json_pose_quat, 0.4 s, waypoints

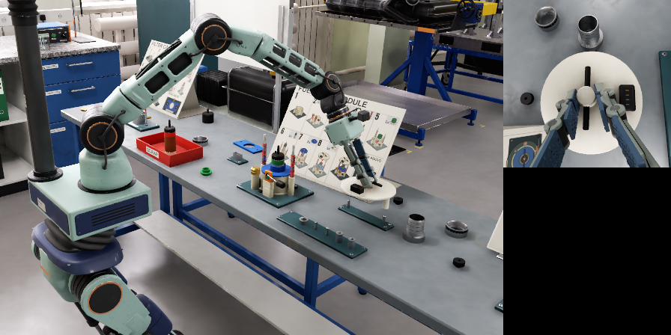R 606 -405 123, 14 -52 -84, -96 -27 0, 25. Base. Camera -539 -1217 725, 61 69 -39, 76 -65 2
{"arm": {"position": [0.606, -0.405, 0.123], "rotation": [0.170, 0.764, -0.581, 0.221], "gripper": 0.025}, "base": [0.000, 0.000, 0.000]}

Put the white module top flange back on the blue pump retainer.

{"arm": {"position": [0.600, -0.382, 0.221], "gripper": 0.000}}
